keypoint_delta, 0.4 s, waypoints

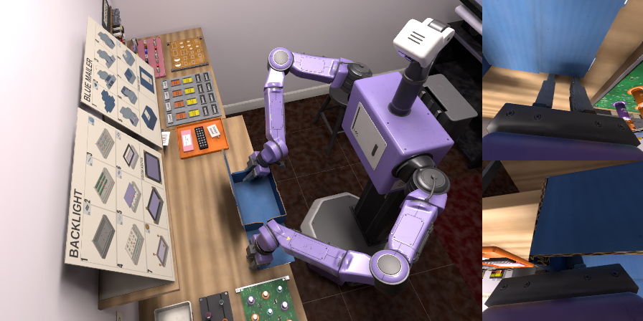R -46 1158 733, -56 83 -3, 23 12 -97, 18. L -30 1168 382, -34 94 -8, 22 0 -97, 29. Base. Camera 1184, -5 82 57, 100 6 0

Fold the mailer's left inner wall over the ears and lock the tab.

R502508500494496499491496509 L532467471511510555521502521 B500500500
